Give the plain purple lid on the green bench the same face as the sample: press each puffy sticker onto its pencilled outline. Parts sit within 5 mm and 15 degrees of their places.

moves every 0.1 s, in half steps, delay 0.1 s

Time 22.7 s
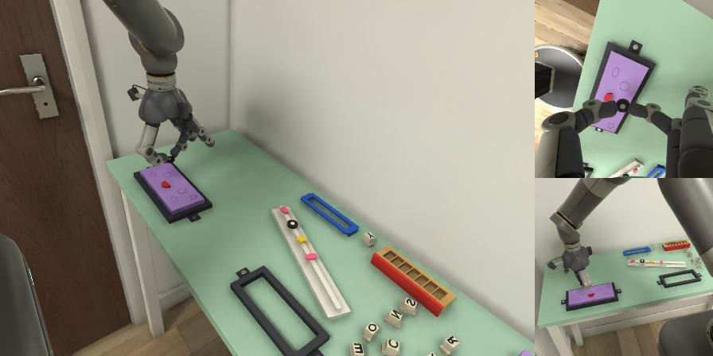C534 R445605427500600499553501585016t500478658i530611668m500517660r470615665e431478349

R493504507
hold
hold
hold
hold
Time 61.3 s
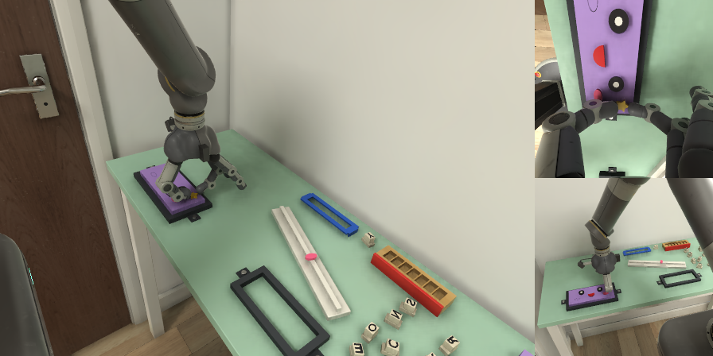C534 R464617408500600500579500561014t500479658i530611667m500516660r470611667e438476345

Rt500499500m500501500
Rt500498500m500503500
Rt500497500m500504500
Rt500498500i500504497m500504500r500504497
Ri500509494r500509494
Ri500510492r500510492
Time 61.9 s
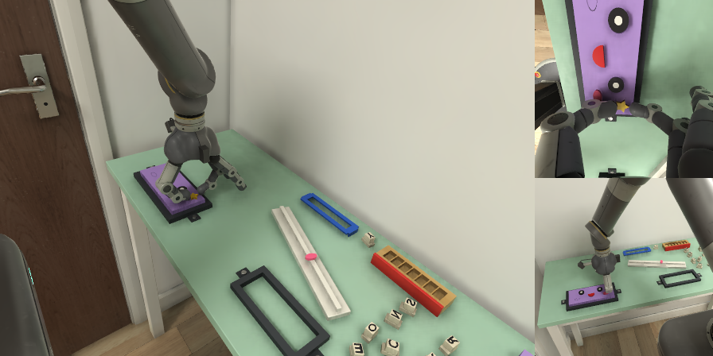C534 R464617408500600500579500561019t500477658i530612667m500520660r470612667e438476345

Ri500508493r500508493
Rt500501500i500504496r500504496
Ri500503497r500503497
Ri500503497r500503497
hold
R500498500i500503497r500503497
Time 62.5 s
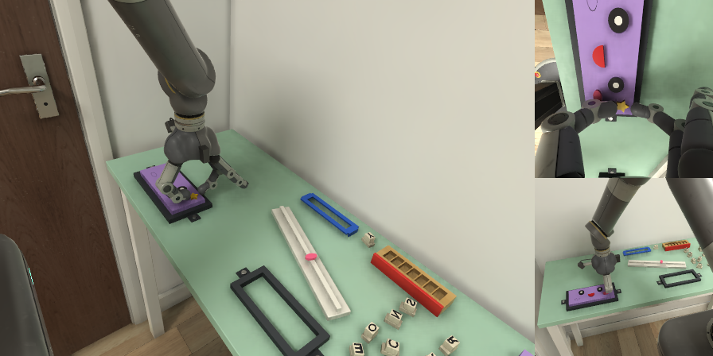C534 R464617408500600500579500561020t500477658i530617664m500521660r470617664e438476345

R500492500503498495500i500505496r500505496
R504484501507498491500
R515488508510500486500i500505496
R525496517512502484500i500505496r500505496
R518502514509500489500i500504496r500504496
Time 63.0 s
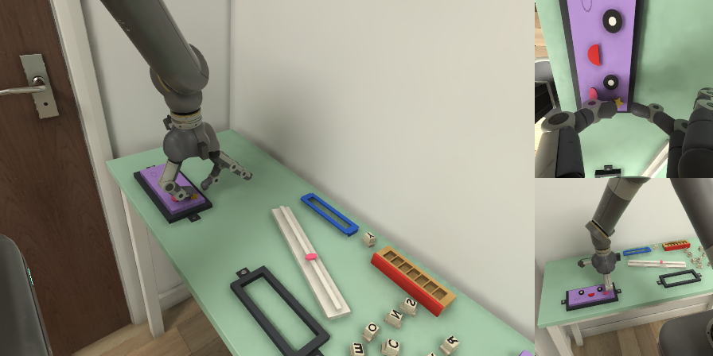C534 R466615409508600506579490561020t500478658i530621661m500521660r470621661e436474343

R507508503
R500512498i500504496r500504496
R498512498
R498500500t500499501
R500490502
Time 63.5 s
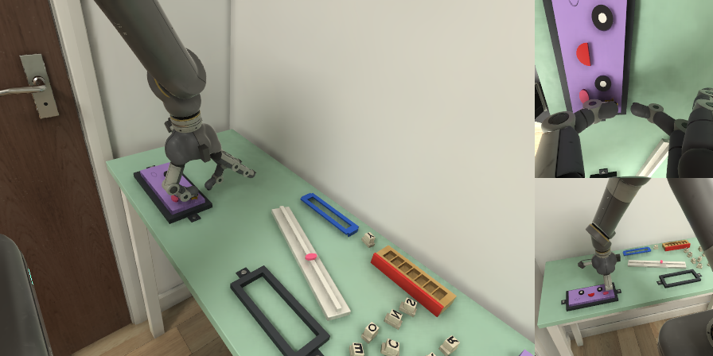C534 R468616410511599508578486561018t500479656i530621660m500521660r470621660e434474344

R502496502t500498502
R500506500t500499500
R500510498r500505496
R498510498
R500512498r500503497
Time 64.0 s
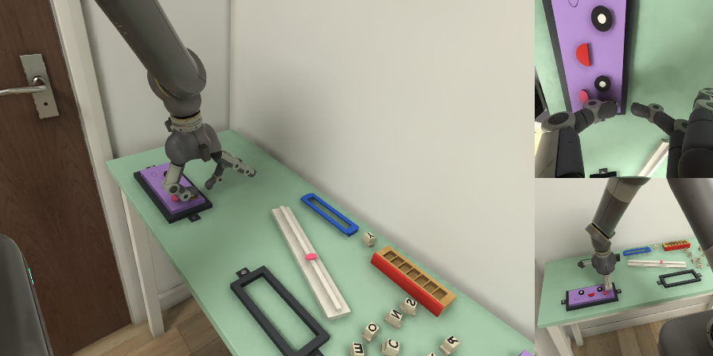C534 R468616411511599508578486561019t500479657i530621660m500521660r470623658e434474344

R500512498t500498502
R500512498t500497503
Rt500496504
Rt500495505
hold
R502508500t500494506
R502502500t500494507
R502496502t500494507
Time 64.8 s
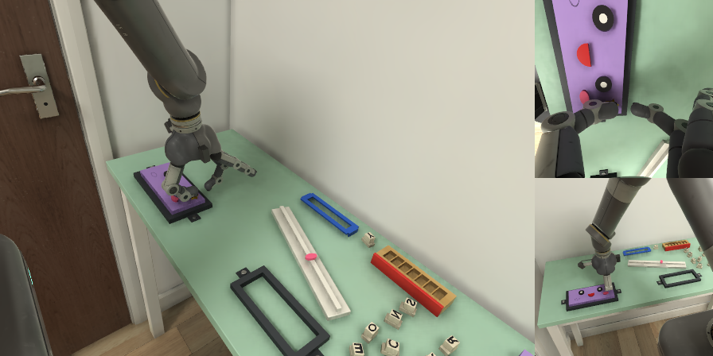C534 R468617411510599508578487561018t500479655i530621660m500521660r470625657e434475345

R502492500t500494506
R500490498t500500502i500503497m500497500
R500488498498500502500t500503497i500502498m500496498r500497502
R500484500497500507500t500505496i500499500r500493506
R502478502495500507500t500505497i500499501m500497499r500493506
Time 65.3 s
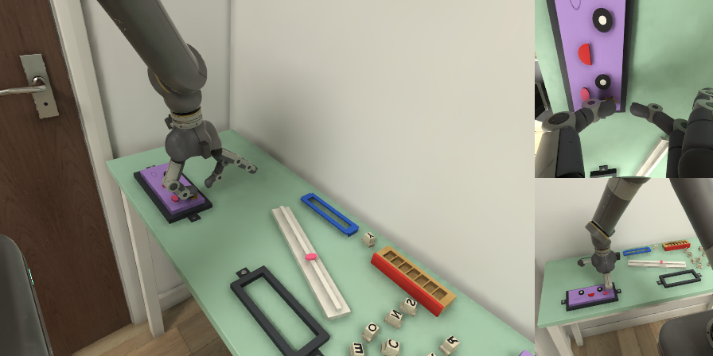C534 R468614411510599508578487561019t500476661i530620661m500519660r470624657e434474343

R506472497493498507500t500501499i500505495m500500501r500502498
R520466487493488507500t500501499i500505496m500499500r500500501
R539464472495476507500t500501499i500502498m500498499r500497503
R562472455495464507500t500501500i500505496m500500501r500503497
R580482440493452507500i500505496m500501501
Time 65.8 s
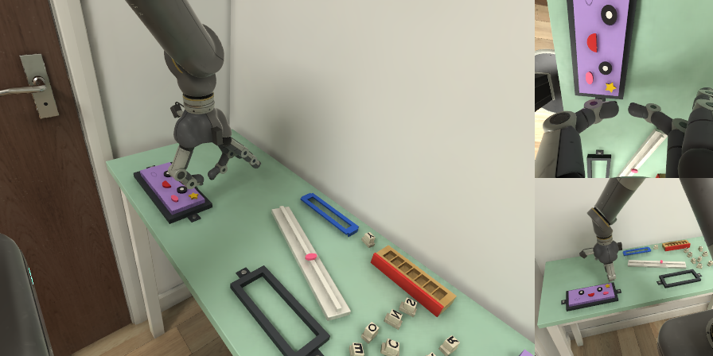C534 R472606408503600503572496569013t500480657i530620661m500516659r470621661e439471338

R593490432495446505500
R597498426498444500500e540496468
R596500424500442500500r500505496
R597500428500442500500i500502498
R597500428500444500500
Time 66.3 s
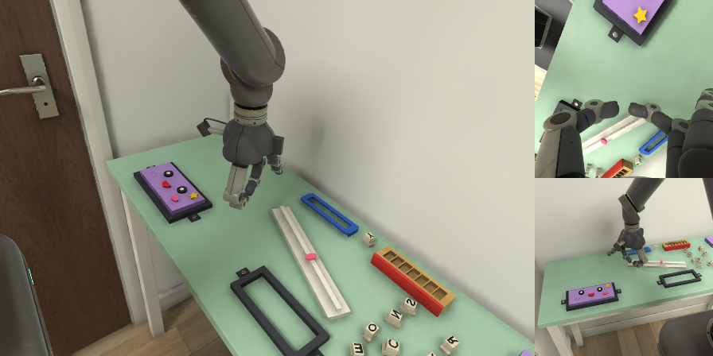C534 R497604388500600500529500596013t500481658i530623659m500517660r470619662e452470329

R593502428498444498500r500504496
R580504438498450498500
R566508450500460500500
R551508462500470500500r500504496
R537508473500478498500r500503497
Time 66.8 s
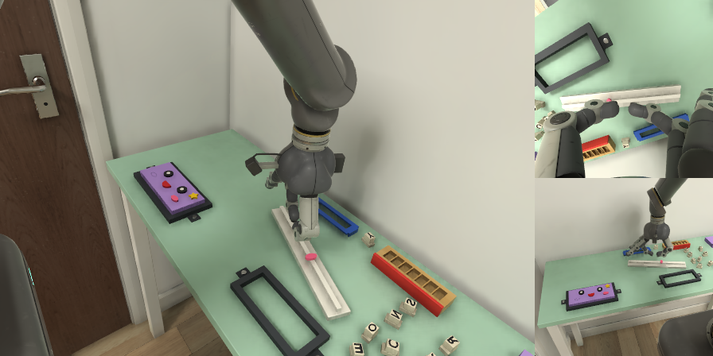C534 R521604371499600500480500598013t500481658i530623659m500517660r470621660e464472321

R522508483500486498500
R514506488500492500500
R509502495
R504500497r500503497
hold
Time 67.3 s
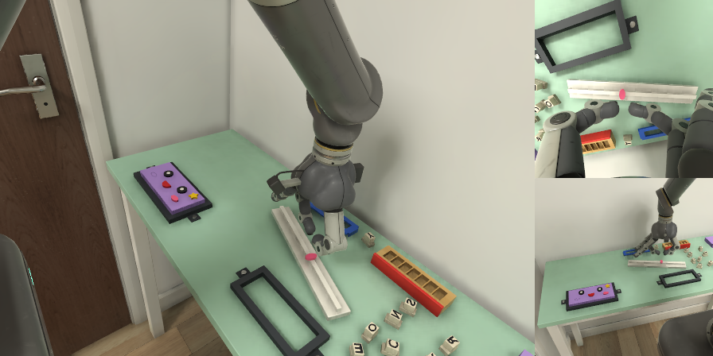C534 R527606366499600500468500595013t500481658i530623659m500517660r470621661e468473319

hold
Rr500503497
hold
Rr500503497
Rr500503497
R500502500r500503497
R500514500r500503497
R502526500r500504496
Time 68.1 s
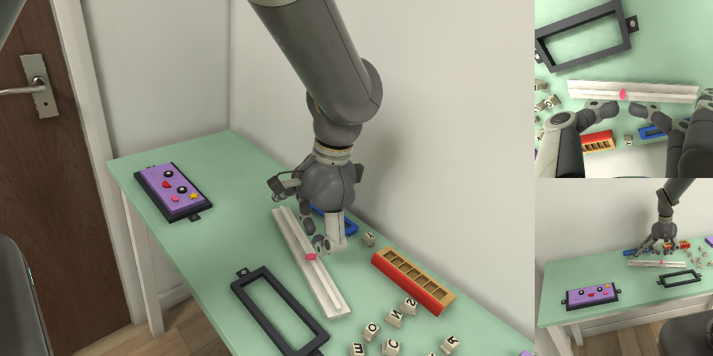C534 R527607366500600500468500595013t500481658i530623659m500517660r470616664e468473319

R502534498
R502536498r500506495
R500532500
R500524500
R500516500r500505496
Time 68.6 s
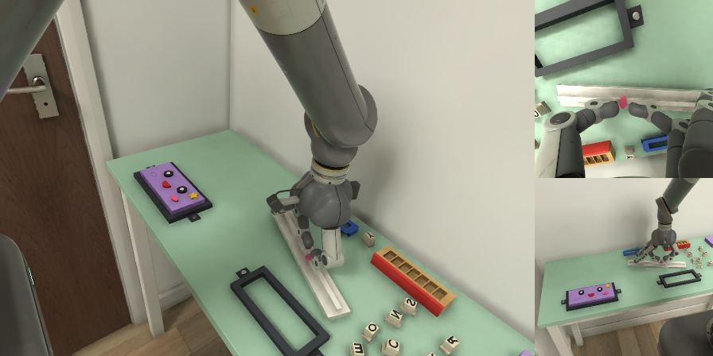C534 R527616366499600500468500595013t500481658i530623659m500517660r470617663e472477321

R500510498r500505496
Rr500505496
R500500500r500505496
Rt500504500i500502498m500496500
Rt500505500m500495500
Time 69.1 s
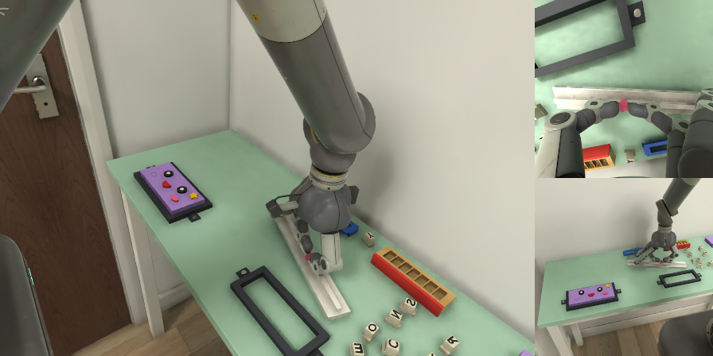C534 R527617365500600500468500595013t500481658i530623659m500517660r470623658e473478322

Rm500495500
Rt500504500m500495500
Rt500499500m500498500
Rt500501499i500501499m500497498r500500499
Ri500499501r500498502
Rt500503499i500497502m500496498r500497503
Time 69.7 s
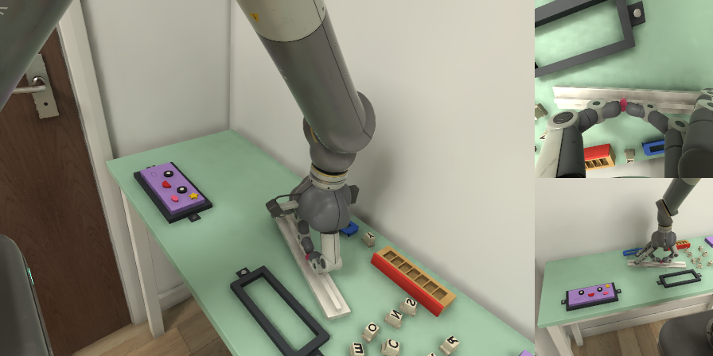C534 R527617365500600500468500595005t500484658i530622660m500513661r470622659e473478322

Ri500497502r500498502
Ri500497502r500498502
Ri500494504
Ri500493505r500498501
R500494500
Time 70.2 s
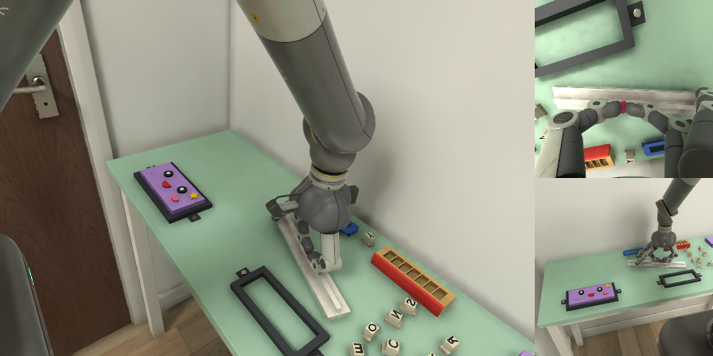C534 R527617365500600500468500595005t500484658i530617663m500513660r470618663e473478322

R500486500r500498501
R500478500r500495503
R496472503500498500500
R485462510500488500500
R471456520500478500500
